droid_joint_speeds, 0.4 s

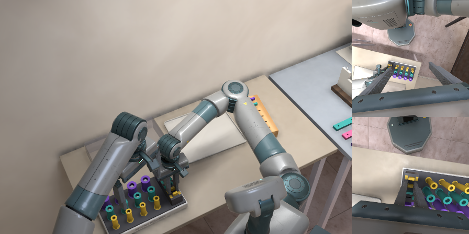R joints 98 33 -91 123 -83 89 -68, 481 -108 97, 0 0 -100, 37 93 0, 21. L joints 145 32 -88 102 144 -108 80, 369 133 488, 0 0 -100, 0 100 0, 128. Torso joints 614. Base. Camera -198 573 1550, 46 -49 -74, -76 -65 -4

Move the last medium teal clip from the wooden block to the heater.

[0.08, 0.00, 0.03, -0.02, 0.10, 0.03, -0.01, 0.78, 0.00, 0.00, 0.00, 0.00, 0.00, 0.00, 0.00, 0.00, 0.000, 0.000, 0.000, 0.000]
